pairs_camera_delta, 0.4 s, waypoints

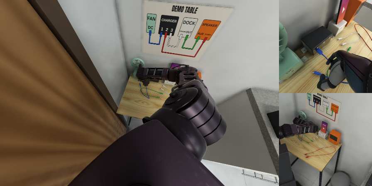R 24 -95 796, -43 15 89, 89 19 40, 19, tips 14 17 91, 14 62 91, 6 37 62, -9 33 56, -18 33 50. Base. Head -42 60. Camera 1560, 0 -49 -87

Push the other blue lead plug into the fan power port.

position x=-14 y=+9 z=+23 rotation rx=+10.6 ry=+12.3 rz=-14.4 grip=-3 thumb thumb_x=+0 thumb_y=+2 thumb_z=+0 index index_x=+0 index_y=-4 index_z=+0 middle middle_x=+0 middle_y=+0 middle_z=-1 ring ring_x=+0 ring_y=+0 ring_z=+0 little little_x=+0 little_y=+0 little_z=+0 | base forward=+0 left=+0 turn_left=+0.0 | head pan=+0.1 tilt=-0.1
